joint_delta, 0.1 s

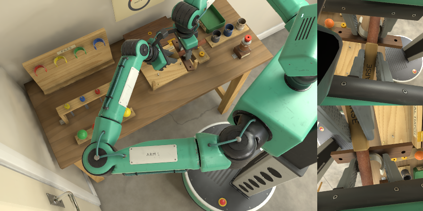R joints 100 18 -88 110 -75 93 -153, 443 8 272, -7 -4 -100, 91 -41 -4, 47. L joints 83 47 -78 115 121 -68 126, 461 65 275, -27 -64 -71, -90 44 -5, 21. Torso joints 660. Base. Camera 101 572 1261, 25 -30 -92, -76 -65 0

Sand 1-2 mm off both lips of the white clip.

R500504499498498503494494 L479528507467521454424479 B500500500
